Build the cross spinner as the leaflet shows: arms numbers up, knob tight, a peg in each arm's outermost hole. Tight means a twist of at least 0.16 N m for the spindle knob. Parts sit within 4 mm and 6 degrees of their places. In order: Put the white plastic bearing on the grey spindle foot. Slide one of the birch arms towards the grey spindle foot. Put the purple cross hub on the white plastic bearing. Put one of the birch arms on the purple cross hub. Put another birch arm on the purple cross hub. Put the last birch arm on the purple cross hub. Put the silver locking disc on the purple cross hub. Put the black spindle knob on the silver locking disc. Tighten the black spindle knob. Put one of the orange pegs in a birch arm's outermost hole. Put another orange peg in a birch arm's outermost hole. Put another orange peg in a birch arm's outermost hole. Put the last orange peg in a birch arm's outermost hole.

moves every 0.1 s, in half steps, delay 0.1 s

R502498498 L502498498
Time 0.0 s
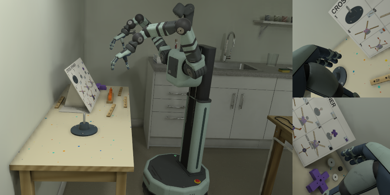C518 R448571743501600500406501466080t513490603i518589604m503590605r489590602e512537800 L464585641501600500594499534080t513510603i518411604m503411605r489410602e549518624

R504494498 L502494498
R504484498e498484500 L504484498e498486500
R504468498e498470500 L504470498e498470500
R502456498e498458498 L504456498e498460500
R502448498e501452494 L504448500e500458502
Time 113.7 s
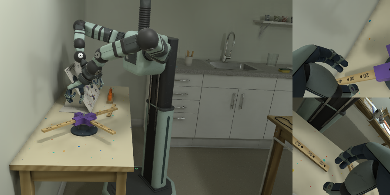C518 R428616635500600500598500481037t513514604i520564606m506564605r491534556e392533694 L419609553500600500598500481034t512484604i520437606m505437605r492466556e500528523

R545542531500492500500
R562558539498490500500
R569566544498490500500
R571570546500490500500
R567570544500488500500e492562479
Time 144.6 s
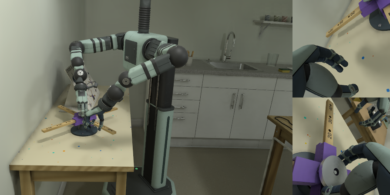C518 R425633569499600498528498404051t512508605i520572605m505571606r491536547e396562656 L448626519500600500598500481034t512484604i520437606m505437605r492466556e532542519

R498498502t502519498m501491498
R500500500
hold
R502500502
Rt501521497i498490499m500491498
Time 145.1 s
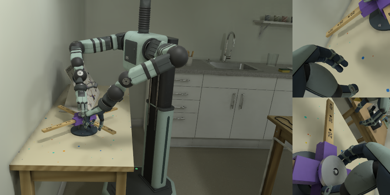C518 R425633569499600498528498404051t513508605i520572605m506571605r491536547e396563656 L448626519500600500598500481034t512484604i520437606m505437605r492466556e532543519

hold
hold
R502502502
R500506502502500500500t501520498i499491500
hold
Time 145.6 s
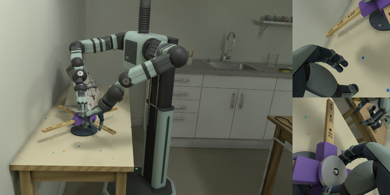C518 R425634569499600498528498404051t513507605i519572605m506570605r491536547e396563655 L448626519500600500598500481034t512484604i520437606m505437605r492466556e532542519

R500502502
hold
Rt501522497i499490499m500491498
Rt500517499i500493500m500493499
R500500504t500506500i500498500m500497500
R500498504t500499500i500501500m500501500
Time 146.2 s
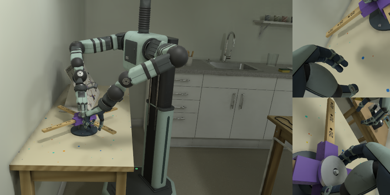C518 R425634569499600499528499404051t513507605i519571605m506570605r491536547e396563655 L448626519500600500598500481034t512484604i520437606m505437605r492466556e531542519

hold
Rt500499500i499501500m500501500
Rm500501500
Rt500497500i500503500m500503500
R502496502t500494500i500506500m500507500r500499502
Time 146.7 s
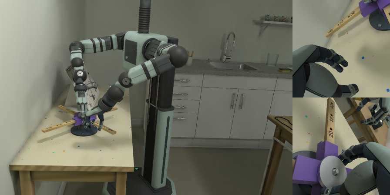C518 R425634569499600499528499404055t513505605i519574605m506572605r491536547e396563655 L448626519500600500598500481034t512484604i520437606m505437605r492466556e532543519

R502494502t500493500i501507500m500508500r500499504
R502480502t500495500r500499504
R499462506t500498500r500499505e495484506
R496446520500498498500r500499504e490474515
R492436535502500498500r500499503e484464530
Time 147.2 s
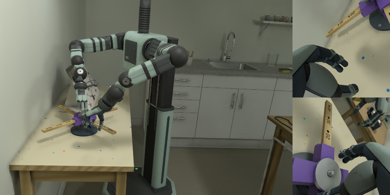C518 R425630569499600499528499404070t513498605i520581605m506580605r491534552e396560656 L448626519500600500598500481034t512484604i520437606m505437605r492466556e532542519

R487430559r500500502e480458548
R481430578e478458572
R478430588e481460582 Le496498500
R481436582e487464581
R490462551
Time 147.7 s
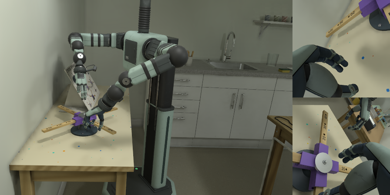C518 R420612585500600499528499404070t513498605i520581605m506581605r491534555e390550672 L448626519500600500598500481034t512484604i520437606m505437605r492466556e531542519

R498486518
hold
hold
hold
hold
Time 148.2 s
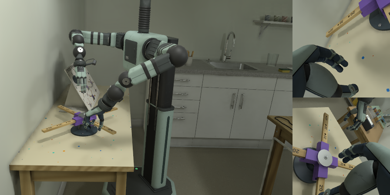C518 R419607591500600500528500404070t513498605i520581605m506581605r491534555e390547678 L448627519500600500598500481034t512484604i520437606m505437605r492466556e531542519

R499498506
hold
hold
hold
R491472539t500502500i500497500m499497500
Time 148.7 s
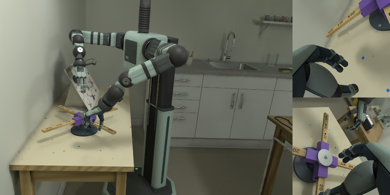C518 R419607591500600500528500404070t513498605i520581605m506581605r491534555e390547678 L448626519500600500598500481034t512484604i520437606m505437605r492466556e531542519

R481442576t500506500i500493500m499493500
R477430592t500509500i500490500m500490500
R479432592t500505500i500495500m500495500e516474588
R480432588t500503500i500496500m500496500e522478585
R478434586502500500500t500503500e529476584
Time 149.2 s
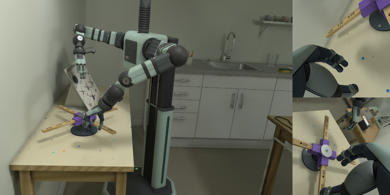C518 R413591611500600499528499404054t513505605i520572605m505572605r491534555e391540698 L448626520500600500598500481034t512484604i520437606m505437605r492466556e531542519

R476438590502504500500t500506500i500496500m500496500e534484586
R477444594500512500500t500499500i500499500m500499500
R476456600500520500500t500501500
R474468606502528500500
R472484607502538498500
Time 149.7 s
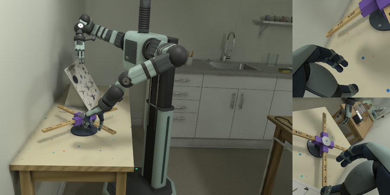C518 R406577636500600499517499402050t513508605i520570605m505570605r491534555e402537723 L448626519500600500598500481034t512484604i520437606m505437605r492466556e531542519

R472496605500546498500
R472500607500550500500
R474500608500550500500
R474500606500550500500
R472500605502550500500e568532540
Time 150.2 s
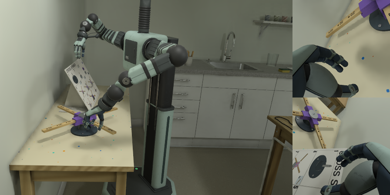C518 R398575665500600499473499404049t513508605i520570605m505570605r491534555e422546745 L448626520500600500598500481034t512484604i520437606m505437605r492466556e531542519

R472500605502548500500e573518534
R474500608500548500500e581502533 Le498498502
R474498606500550500500e583490530
R474498606500550500500e582478521
R472498605500550500500e579468515 Le502504500
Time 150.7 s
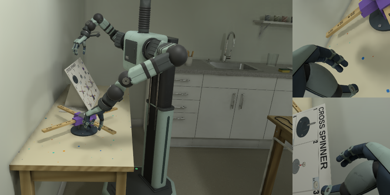C518 R390575694500600499433499426049t513508605i520570605m505570605r491534555e444550755 L448626520500600500598500481034t512484604i520437606m505437605r492466556e531542519

R472500605500548500500e576456507
R472500603502548500500e568448502
R472498603500550500500e555440494
R472500605500550500500e539452492
R472498607500550500500e517470494
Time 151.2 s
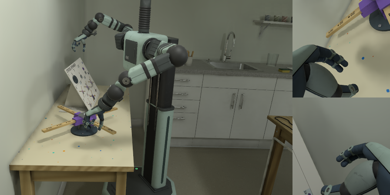C518 R382575723501600499406500465049t513508605i520570605m505570605r491534555e464538756 L448626520500600500598500481034t512484604i520437606m505437605r492466556e531542519

R472500607500550500500
R472500607500550500500
R472500605500550500500
R474502604500548500500
R474512602502548500500
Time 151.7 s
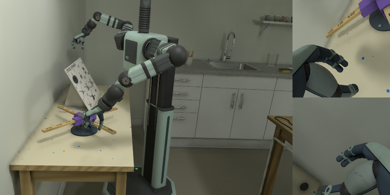C518 R374575750501600499400501506049t513508605i520570605m505570605r491534555e464532755 L448626520500600500598500481034t512484604i520437606m505437605r492466556e531542519

R473530594502544500500
R480560572500534500500
R487588547500522502500
R492604521500512502500
R498608504
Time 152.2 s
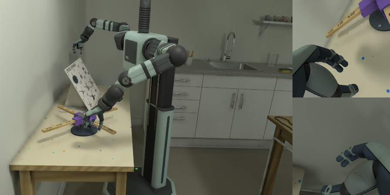C518 R368591773500600499409500542049t513508605i520570605m505570605r491534555e457535756 L447626520500600500598500481034t512484604i520437606m505437605r492466556e531542519

R500610496
R501608494
R497608494
R493606489
R483600476
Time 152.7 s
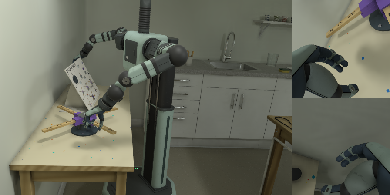C518 R367621772500600500409500542049t513508605i520570605m505570605r491534555e454544757 L448626520500600500598500481034t512484604i520437606m505437605r492466556e531542519

R472592465
R474578467
R483560476
R493532487
hold
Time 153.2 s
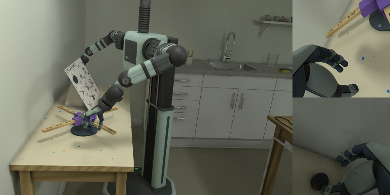C518 R361643765500600500409500542049t513508605i520570605m505570605r491534555e441551754 L447626520501600500598499481034t512484604i520437606m505437605r492466556e531542519

hold
R504498500
R504502500
R507514505
R513526508
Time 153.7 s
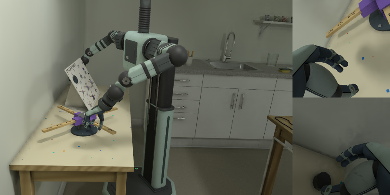C518 R362643765500600500409500542049t513508605i520570605m505570605r491534555e440551753 L448626520500600500598500481034t512484604i520437606m505437605r492466556e531542519

R511532505
R506532503
R502528500
R502524498
hold
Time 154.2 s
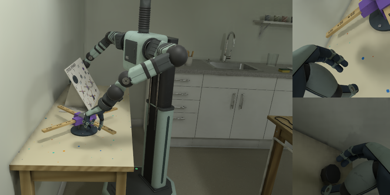C518 R363652767500600500409500542049t513508605i520570605m505570605r491534555e435553752 L448626520500600500598500481034t512484604i520437606m505437605r492466556e531542519

R502502500
R502498502500502500500
R502498500
hold
hold
hold
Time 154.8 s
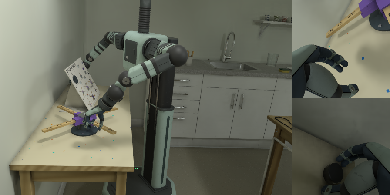C518 R363653767500600500410500543049t513508605i520570605m505570605r491534555e434553751 L448626520500600500598500481034t512484604i520437606m505437605r492466556e531542519

R502498498
R502498496
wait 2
Ri500499500m500499500
Rt500504500i500496500m500495500
Rt500507500i500492500m500492500
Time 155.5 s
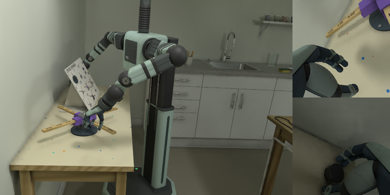C518 R363653766500600500410500543048t513508605i520570605m505570605r491534555e434553751 L448626520500600500598500481034t512484604i520437606m505437605r492466556e531542519

Rt500510500i500490500m500490500
Rt500510500i500495500m500495500
Rt500504500i500495500m500495500
Ri500498500m500499500
Rt501513496i499492498m500493497r500500499
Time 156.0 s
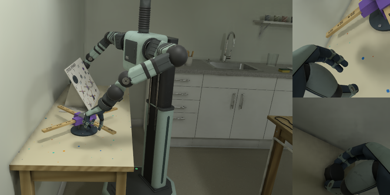C518 R363653766500600500410500543030t513517605i520560606m505560606r491534555e434553751 L448626520500600500598500481034t512484604i520437606m505437605r492466556e531542519

Rt502525492i499488497m500488496r500500497
Rt503529490i498486496m500487495
Rt502526491 L504498500
R502490498i498485496m499486495r500500498 L519500510500498500500
R502480498t502524492r500500498 L540500521500494500500
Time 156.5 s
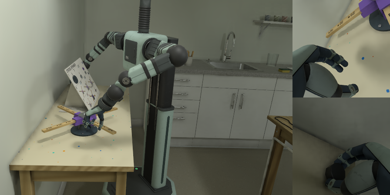C518 R363653766500600500410500543025t513521604i520559605m506559605r491534552e434553751 L448626520500600500598500482034t512484604i520437606m505437605r492466556e531542519

R504466500t502522493i499487497m499488496r500500498 L561498533500488500500
R506452503t501520494i499489497m500490497r500500498 L574498543500486500500
R511442509t501516496i499491498m500492498r500501498 L579500545500486500500
R518436518t501513497i499493498m500493498r500501498 L579500545502486500500
R529426529500498500500t500511497m500494498r500501498 L577500545502486500500
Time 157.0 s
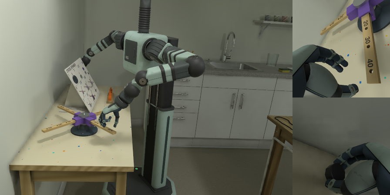C518 R364642767500600500410500543026t513520604i520558605m505558605r491535549e442551754 L465626530500600499600500493034t512484604i520437606m505437605r492466556e552553526

R538416539t500510498i499494499 L575500545500486500500e582564574
R537406532t501511498r500501499 L564500538500488500500
R526396517t501516496i499492498m500492498r500501499 L549500528500490498500
R519392506t502518496i499491498 L528500515
R516392502m500491498
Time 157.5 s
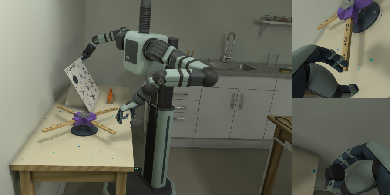C518 R372617775500600500409500542026t513519604i520558605m505558605r491536547e458543757 L482626540500600499600500504034t512484604i520437606m505437605r492466556e572568544

R516392502t501517496m500492497
R518392502t501515496m500492497
R520392502t501513497i499493498m500493497
R518394502t501512497m500494498
R516406502
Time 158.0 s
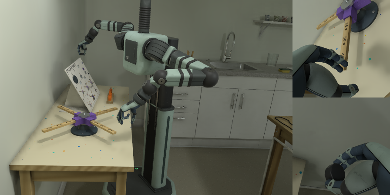C518 R377587775500600500409500542026t513519605i520558605m505558605r491536547e465533756 L482626540501600500600499504034t512484604i520437606m505437605r492466556e573568545

R512428501t501513497
R506458501t501516496i498493498m500493498
Rt501517496i498492498m500492498
hold
hold
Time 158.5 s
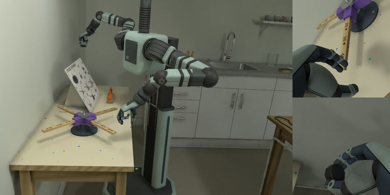C518 R378574775500600499409500542026t513519604i520558605m506558605r491536547e466527754 L482626540501600500600499504034t512484604i520437606m505437605r492466556e573568545

Rt501515496m500493497
Rt501511498i499494499m500495498
hold
Rt501512498 L500502498
hold
